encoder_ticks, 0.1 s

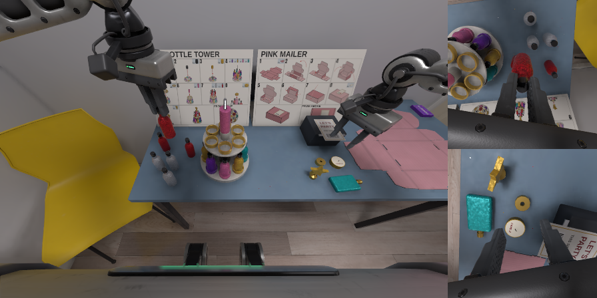R joints 114 69 -125 103 -84 76 -86, 418 -368 142, 0 0 -100, 89 45 0, 46. L joints 102 42 -86 108 -78 99 -132, 406 153 264, 0 0 -100, 33 94 0, 15. Torso joints 384. Base. Head 0 53. Camera 114 0 489, 61 0 -80, 0 -100 0
3342,2829,630,3214,1091,2917,1064,46,3203,2527,1071,3279,1161,3171,546,15,384,0,0,2048,2047,2647

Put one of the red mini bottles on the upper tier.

3342,2830,630,3214,1091,2917,1063,46,3201,2426,1077,3262,1165,3160,618,9,384,0,0,2048,2047,2647
